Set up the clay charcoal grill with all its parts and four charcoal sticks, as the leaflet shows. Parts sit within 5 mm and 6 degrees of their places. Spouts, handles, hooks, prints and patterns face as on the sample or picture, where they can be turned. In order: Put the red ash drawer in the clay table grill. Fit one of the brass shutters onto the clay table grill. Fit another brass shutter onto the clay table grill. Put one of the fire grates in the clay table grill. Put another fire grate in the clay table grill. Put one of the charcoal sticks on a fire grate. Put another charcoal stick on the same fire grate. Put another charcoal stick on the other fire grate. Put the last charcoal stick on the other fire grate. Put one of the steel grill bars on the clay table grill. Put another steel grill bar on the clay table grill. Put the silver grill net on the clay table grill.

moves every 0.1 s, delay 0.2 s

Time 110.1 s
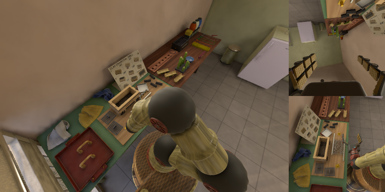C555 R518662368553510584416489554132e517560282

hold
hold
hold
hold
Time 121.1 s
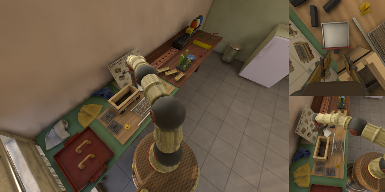C555 R475709437505600501525500403041e501596345

R495498497 B498494500
R494498497 B497494500
R492498497 B496493500
R491497496 B496493500
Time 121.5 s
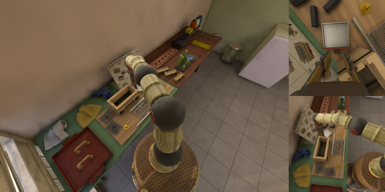C555 R473709437505600501524500403041e500596345

R491498496 B495492500
R490498497 B495491500
R489499496 B495490500
R489498496 B495490500
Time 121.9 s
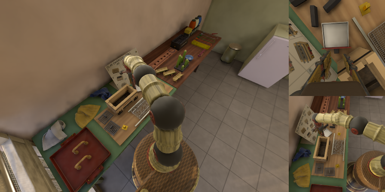C555 R469709436505600501525500403041e498596345

R488499496 B494489500
R487498496 B494488500
R487498495 B494488500
R487498496 B493488500
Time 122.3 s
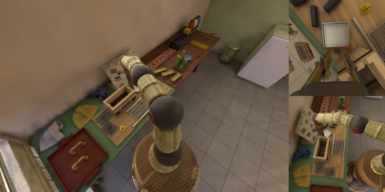C555 R464709435505600501525500403041e496596344

R486498496 B493487500
R485498495 B493486500
R485498495 B493486500
R484499495 B492485500
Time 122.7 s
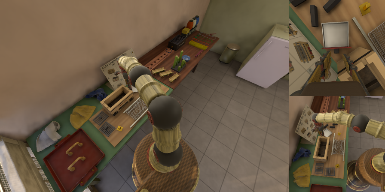C555 R459709434505600501525500403041e493597344

R484498495 B492485500
R484498495 B492485500
R484498495 B492485500
R482498495 B492484500
